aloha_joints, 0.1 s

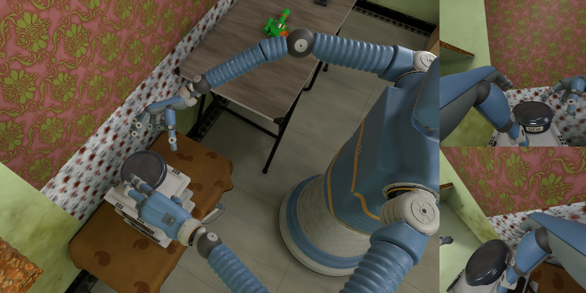R joints 99 -3 35 46 -125 18 143, 939 183 420, -4 83 -56, 100 6 2, 154, tips 27 -18 196, 42 161 201, 11 168 200, -18 65 107. L joints 99 72 64 103 -34 16 -28, 825 405 479, 59 -46 -66, -78 -13 -61, 154, tips 27 17 196, 42 -167 199, 11 -168 199, -18 -64 106. Torso joints 104. Camera 459 731 1587, 15 -46 -87, -94 -33 1
[1.720, 1.253, 1.121, 1.795, -0.590, 0.281, -0.497, 1.00, 0.027, 0.017, 0.196, 0.042, -0.167, 0.199, 0.011, -0.168, 0.199, -0.018, -0.064, 0.106, 1.727, -0.053, 0.614, 0.795, -2.182, 0.319, 2.491, 1.00, 0.027, -0.018, 0.196, 0.042, 0.161, 0.201, 0.011, 0.168, 0.200, -0.018, 0.065, 0.107, 0.104]

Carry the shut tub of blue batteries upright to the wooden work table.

[1.641, 1.212, 1.255, 1.583, -0.589, -0.010, -0.352, 1.00, 0.027, 0.017, 0.197, 0.042, -0.168, 0.199, 0.011, -0.167, 0.199, -0.018, -0.064, 0.105, 1.701, -0.091, 0.604, 0.753, -2.169, 0.309, 2.502, 1.00, 0.027, -0.018, 0.197, 0.042, 0.167, 0.198, 0.011, 0.167, 0.200, -0.018, 0.065, 0.107, 0.104]
